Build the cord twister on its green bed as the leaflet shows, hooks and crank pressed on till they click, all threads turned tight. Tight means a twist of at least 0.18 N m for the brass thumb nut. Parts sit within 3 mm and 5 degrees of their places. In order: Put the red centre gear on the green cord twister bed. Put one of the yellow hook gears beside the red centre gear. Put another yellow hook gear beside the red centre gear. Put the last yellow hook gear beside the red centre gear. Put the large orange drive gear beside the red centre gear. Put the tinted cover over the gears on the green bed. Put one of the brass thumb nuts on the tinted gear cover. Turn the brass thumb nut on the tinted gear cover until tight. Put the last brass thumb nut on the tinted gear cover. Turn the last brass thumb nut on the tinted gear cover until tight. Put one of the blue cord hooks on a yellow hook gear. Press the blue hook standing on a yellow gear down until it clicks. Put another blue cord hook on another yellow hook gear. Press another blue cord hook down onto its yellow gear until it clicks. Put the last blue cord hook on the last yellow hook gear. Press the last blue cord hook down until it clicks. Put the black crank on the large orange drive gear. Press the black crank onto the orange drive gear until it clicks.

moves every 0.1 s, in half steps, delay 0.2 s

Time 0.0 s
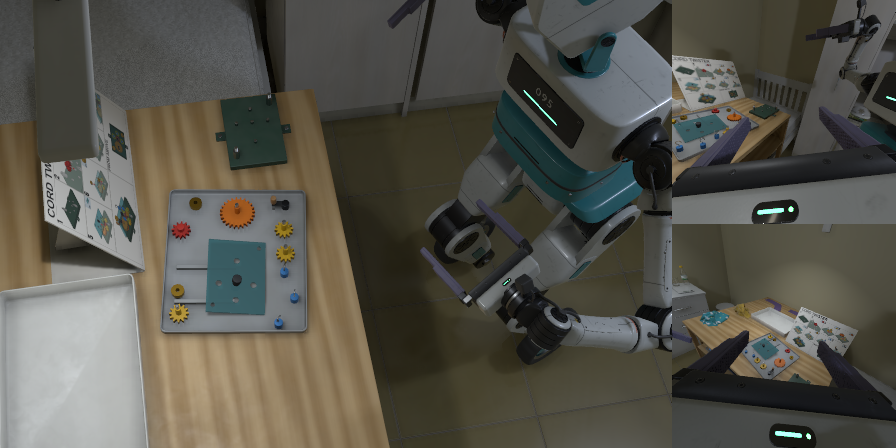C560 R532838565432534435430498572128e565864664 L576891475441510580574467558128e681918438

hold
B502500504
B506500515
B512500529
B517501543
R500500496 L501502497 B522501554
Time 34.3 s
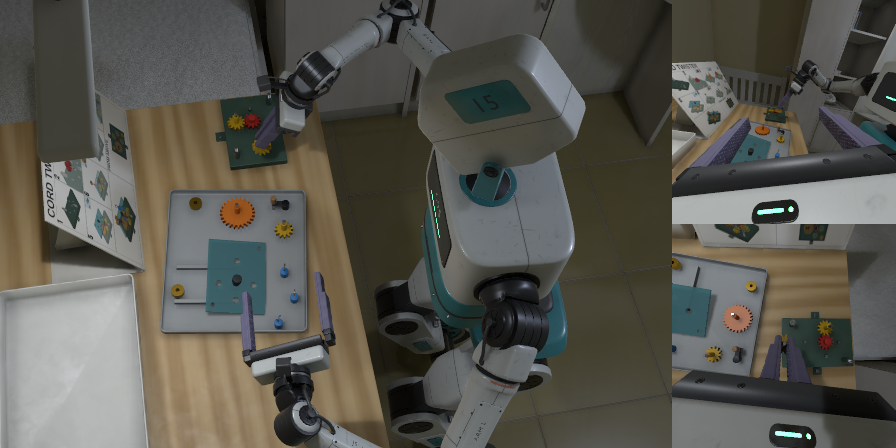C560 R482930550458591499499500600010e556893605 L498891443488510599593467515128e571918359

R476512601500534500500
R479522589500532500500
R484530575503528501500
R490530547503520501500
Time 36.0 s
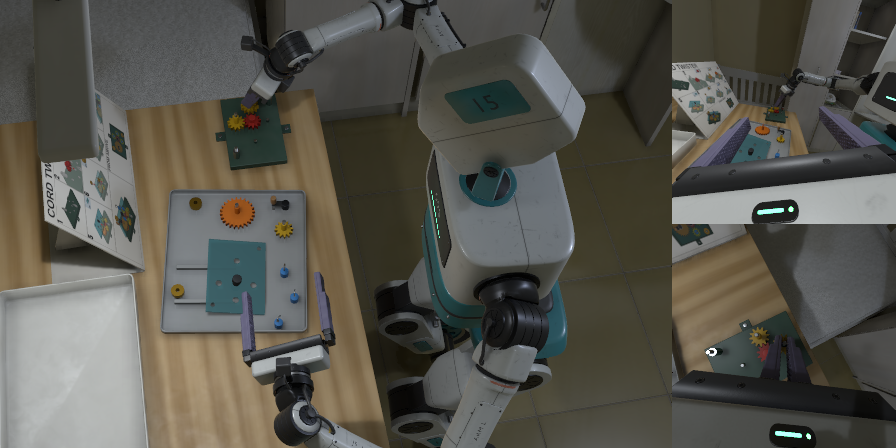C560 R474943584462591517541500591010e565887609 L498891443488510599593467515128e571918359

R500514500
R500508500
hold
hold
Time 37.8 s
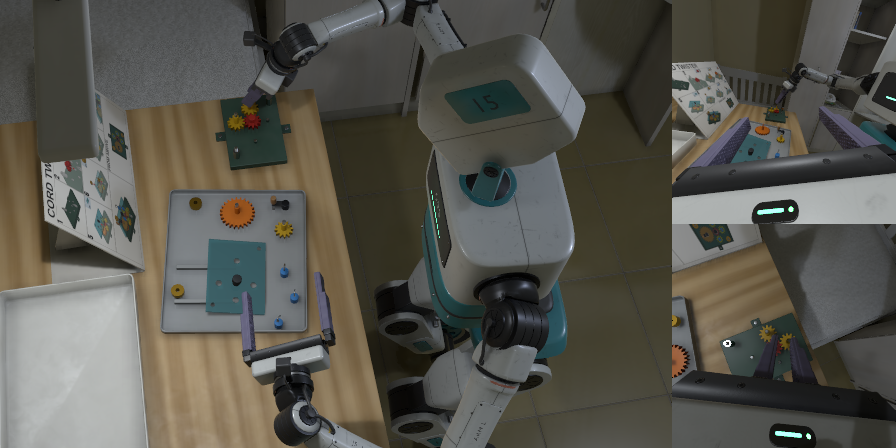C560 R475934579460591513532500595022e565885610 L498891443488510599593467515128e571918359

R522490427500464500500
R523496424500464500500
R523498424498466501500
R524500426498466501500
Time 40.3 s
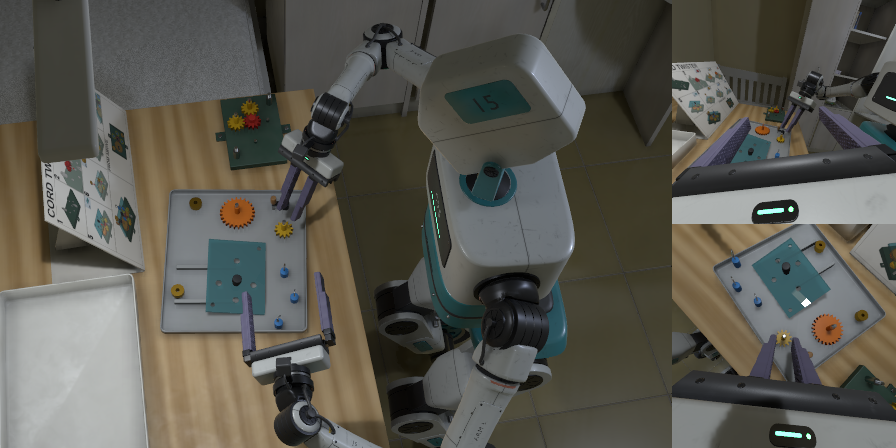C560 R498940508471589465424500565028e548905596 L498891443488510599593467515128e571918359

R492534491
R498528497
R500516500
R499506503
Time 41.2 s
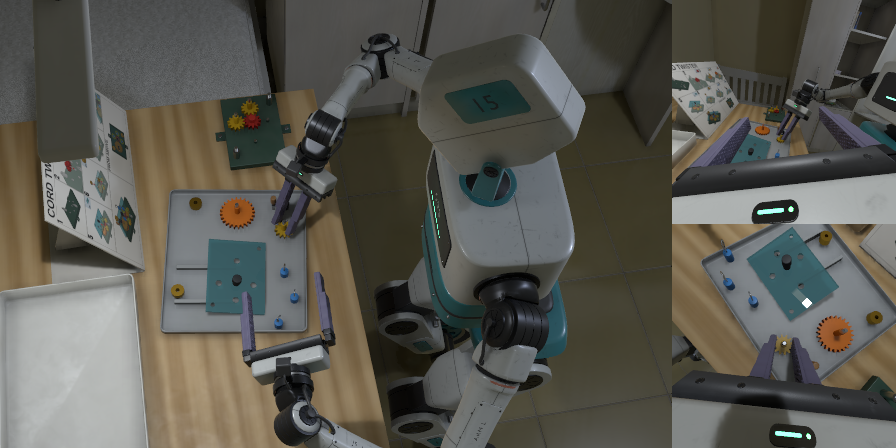C560 R496949505471589465424500565028e548910593 L498891443488510599593467515128e571918359

hold
hold
hold
hold
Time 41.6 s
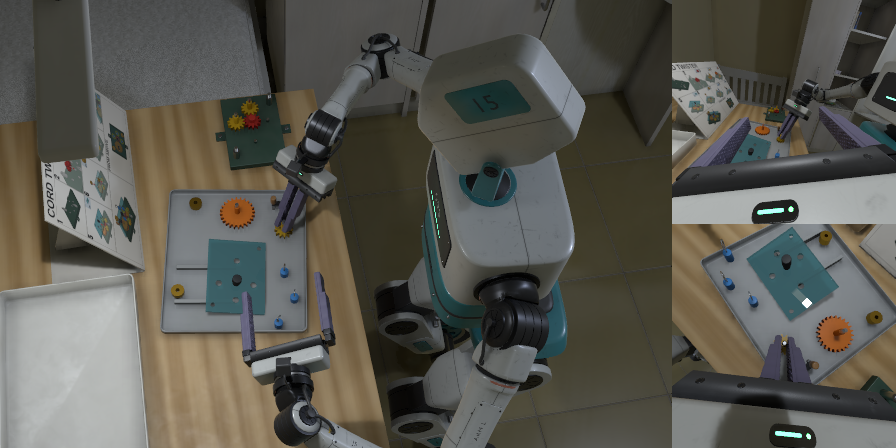C560 R496949505471589465424500565010e548910593 L498891443488510599593467515128e571918359

hold
R498480501
R497458507500504500500
R487446520500516500500
R478444533500528500500
R475452549500534500500
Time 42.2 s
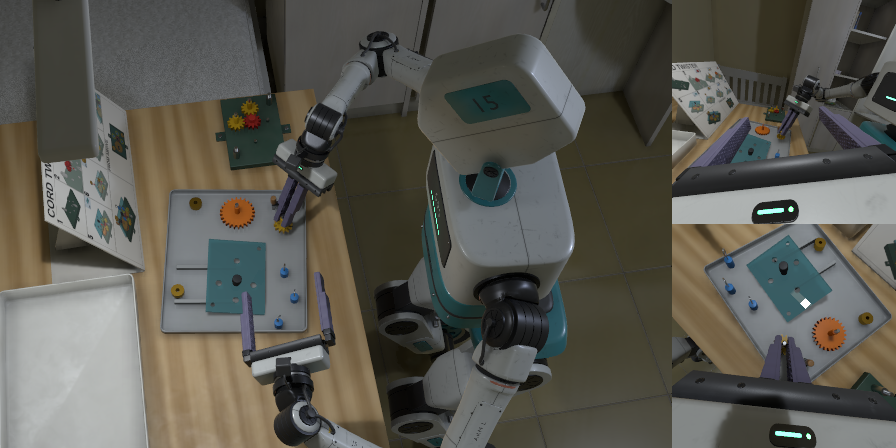C560 R495943506470589466426500567010e547908593 L498891443488510599593467515128e571918359

R476462563500534500500
R479472571500534500500
R483482573500534500500
R486488575502536499500
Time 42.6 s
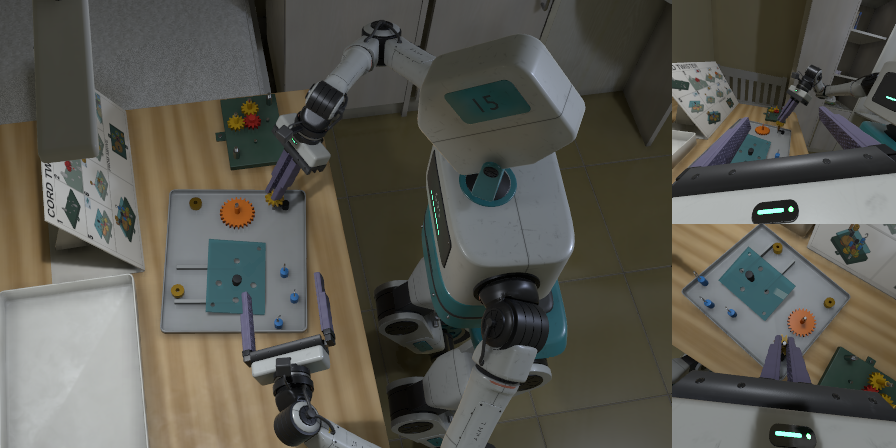C560 R490933518462589474445501583010e547903596 L498891443488510599593467515128e571918359

R487492577503536501500
R489496579501534502500
R491498579500534500500
R493500578500534500500
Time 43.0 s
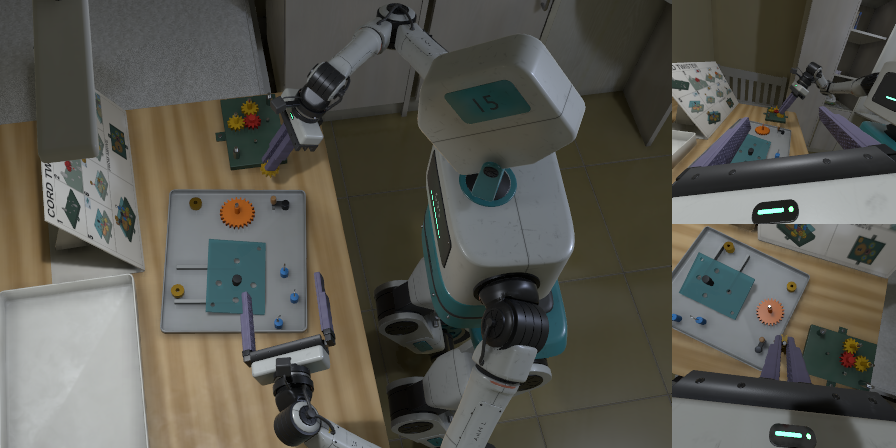C560 R487930535457589486469500595010e554896603 L498891443488510599593467515128e571918359

R495502577502534499500
R496504579502536499500
R496506579500536500500
R496508579501534502500
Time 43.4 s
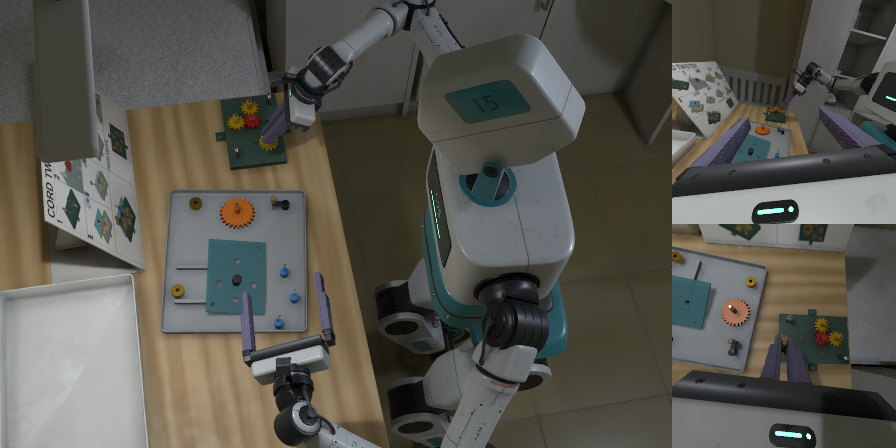C560 R486931553455589498495500600010e563887609 L498891443488510599593467515128e571918359

R496512576500534500500
R496522571500534500500
R495530563502530499500
R497530540502522499500
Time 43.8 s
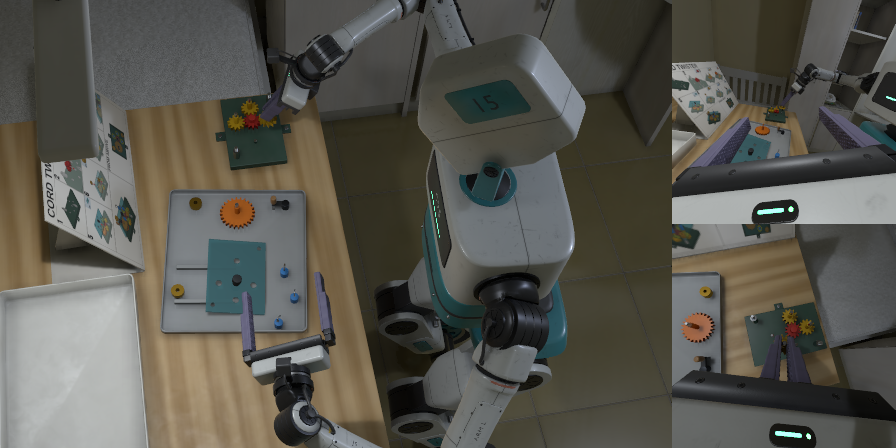C560 R485933570456589510522501597010e571877612 L498891443488510599593467515128e571918359

R499528517500514500500
R500518504
hold
hold
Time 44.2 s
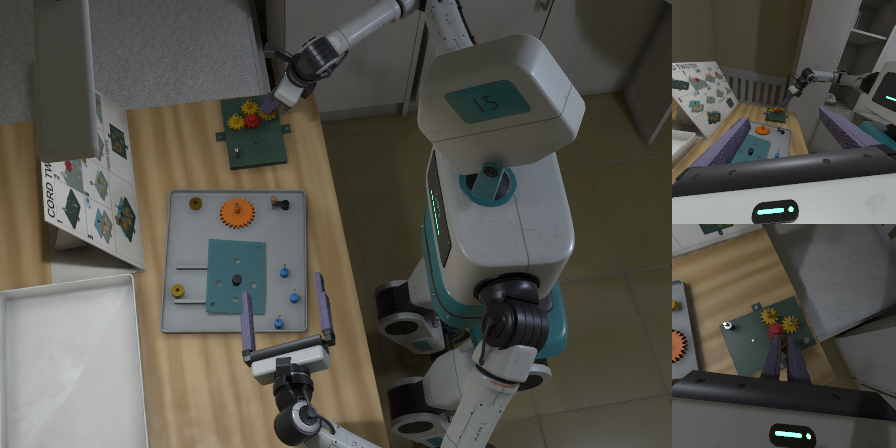C560 R484939577458589516537500593010e572876612 L498891443488510599593467515128e571918359

hold
R500508500
R501518497500502500500
R500518500
R500514500
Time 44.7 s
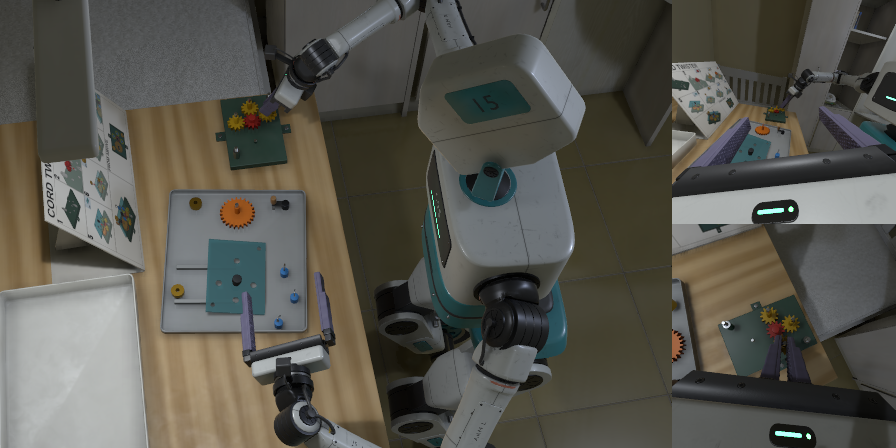C560 R484941577458589516537500593010e572876612 L498891443488510599593467515128e571918359

R500512500
R500512500
R500514500
R502514499
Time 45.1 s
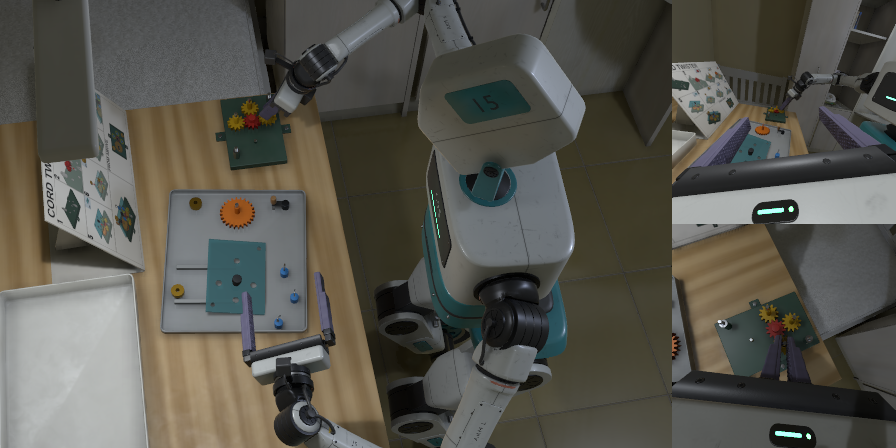C560 R484944577458589517537500593010e571878612 L498891443488510599593467515128e571918359

R500508500
hold
hold
R500504500500500500512
hold
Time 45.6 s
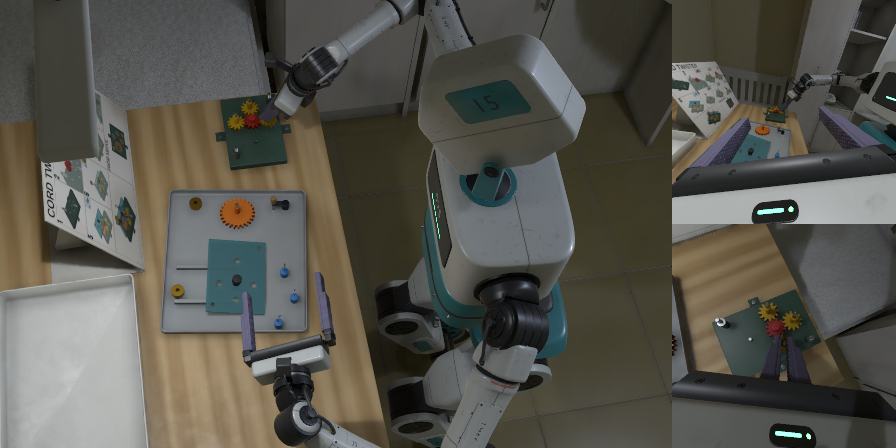C560 R484946577458589517537500593010e571878612 L498891443488510599593467515128e571918359

hold
hold
hold
R500498500
R500494500
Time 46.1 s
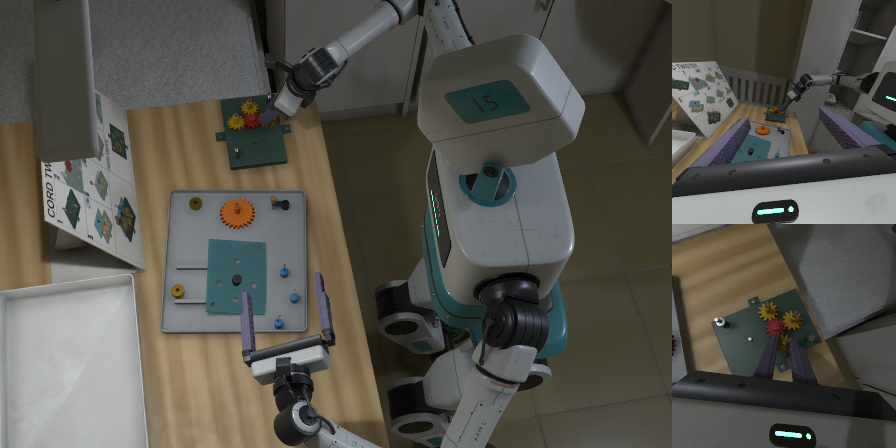C560 R484947577458589517537500593022e571879612 L497891443488510599593467515128e571918359

R500480500
R499462498500498500500
R499448487500494500500
R495444470500490500506
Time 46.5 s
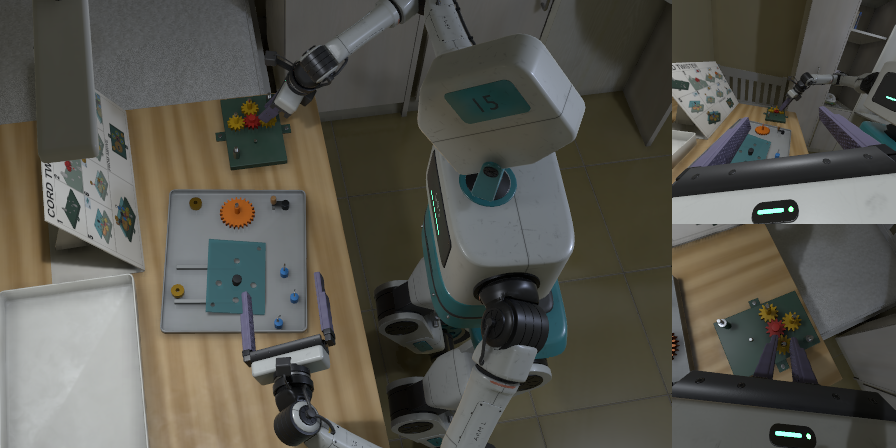C560 R484943577458589517537500593022e571878612 L498891443488510599593467515128e571918359

R490452440500484500500
R484464413500476500500e439578472
R483478399500472500500
R483490395501472502500
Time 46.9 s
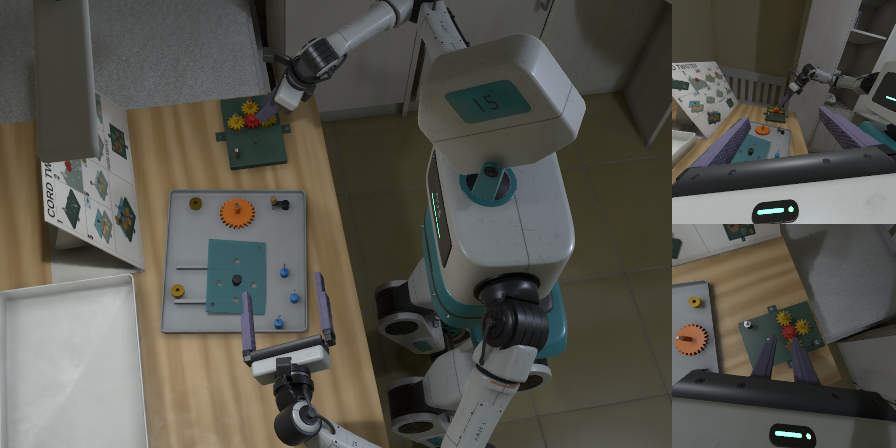C560 R483932567456589512527500596028e567883611 L498891443488510599593467515128e571918359

R483498392501472502500
R483502392501472502500
R484506394498472501500
R485510395498472501500
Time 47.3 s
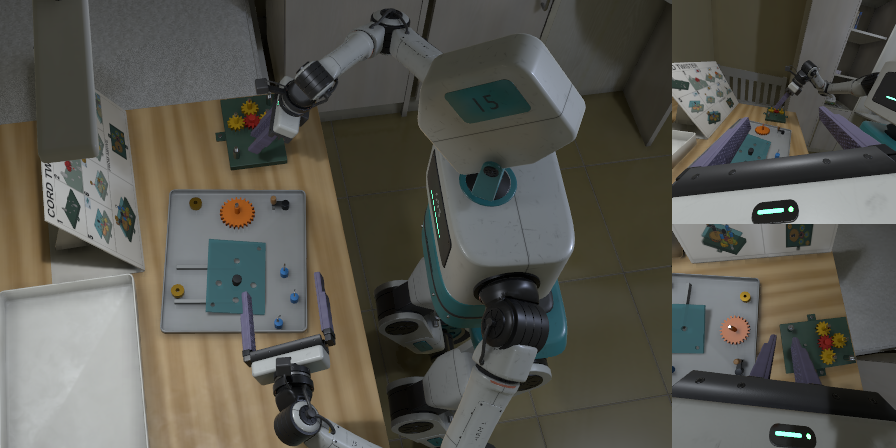C560 R479930543454589503506500600028e551898600 L498891443488510599593467515128e571918359

R486520404498474501500
R488528418498476501500
R492534450498484501500
R498532478498490501500
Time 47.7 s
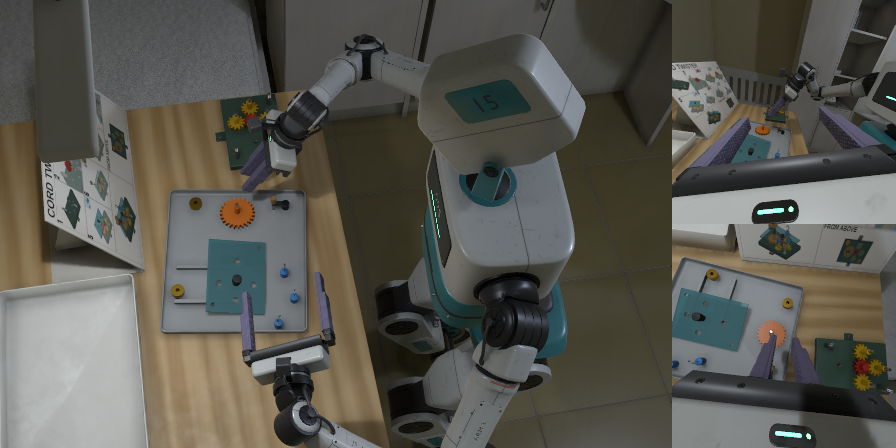C560 R475934521454589493485500599028e538905588 L498891443488510599593467515128e571918359

R498520494
R500506500
hold
hold
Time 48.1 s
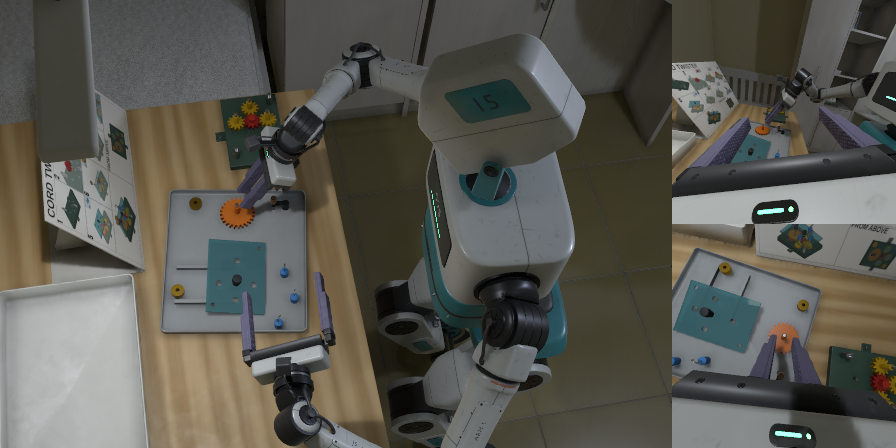C560 R475939516454588490479500598028e537909585 L498891443488510599593467515128e571918359

R487512499
R475526495
R477534493
R485536495
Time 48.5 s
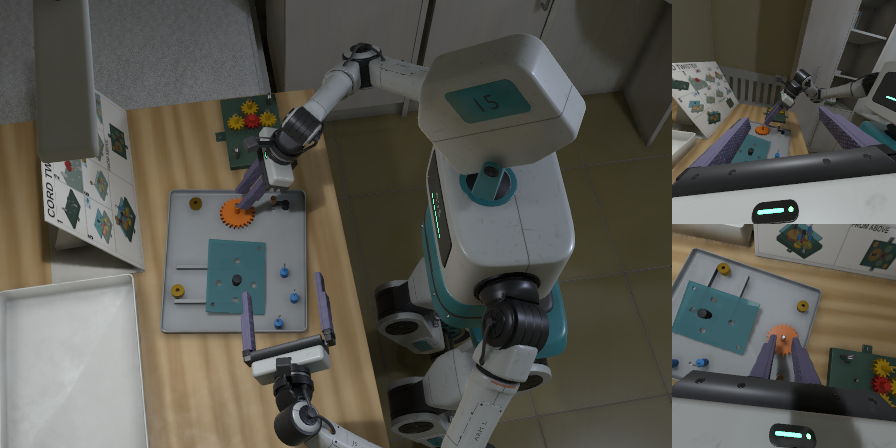C560 R473941516454588490479500598028e537909585 L498891443488510599593467515128e571918359

R494532499501500502500
R497522499
R498510501
R500504500
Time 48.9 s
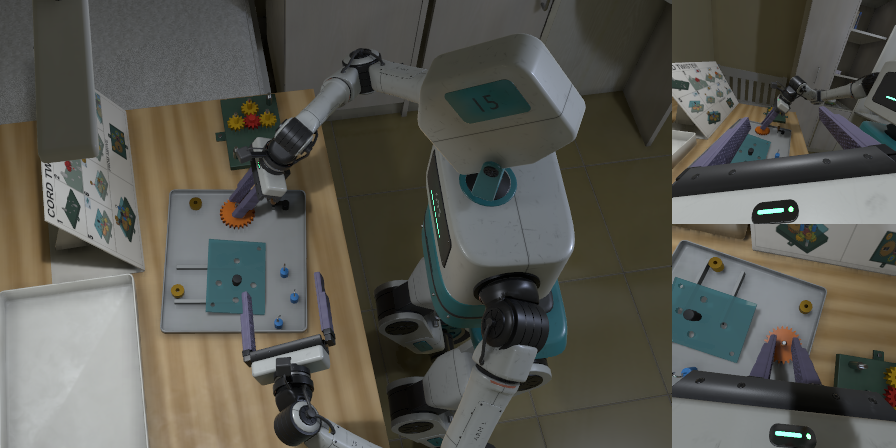C560 R470948515454588490479500598028e538911583 L498891443488510599593467515128e571918359

hold
R502500499500500500472
hold
hold
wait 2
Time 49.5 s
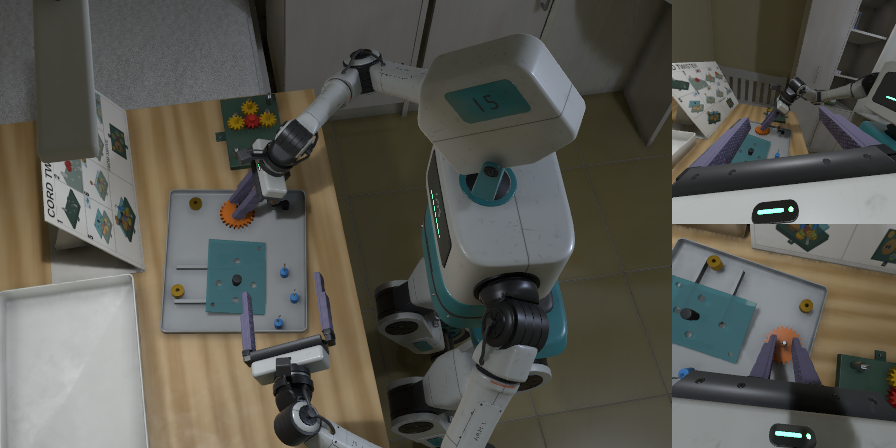C560 R470949515454588490479500598028e539912583 L498891443488510599593467515128e571918359

hold
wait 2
R499480503
R500456507
R504438521500506500500
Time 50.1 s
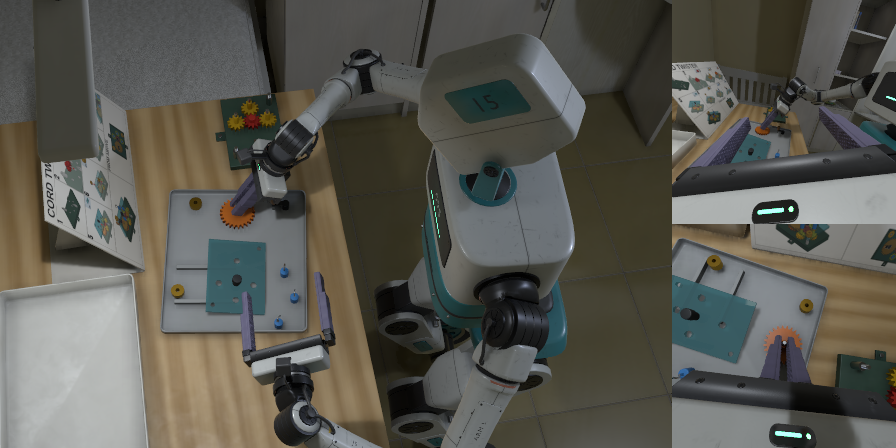C560 R470949515454588490479500598010e539912583 L498891443488510599593467515128e571918359

R506430539500514500500
R509438563500516500500
R513456584500518500500
R515476595500518500500
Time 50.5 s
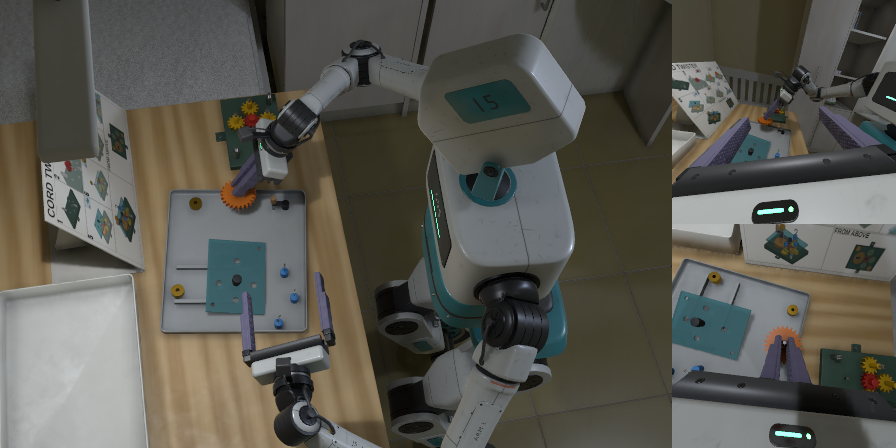C560 R471935522453588493485500599010e537907585 L498891443488510599593467515128e571918359

R516492599500516500500
R516502599500516500500
R517510596502518499500
R516522587502516499500
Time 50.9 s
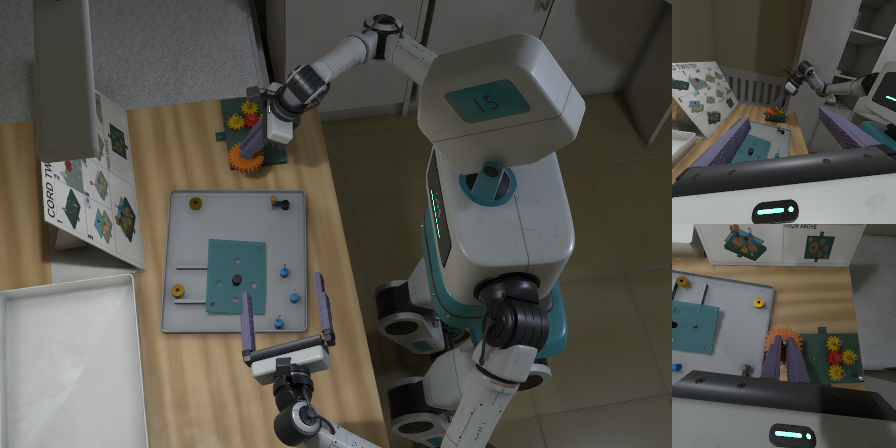C560 R474930543452588499498501600010e547900598 L498891443488510599593467515128e571918359

R511534573502514499500
R506536543500510500500
R504532517500506500500
R502518506
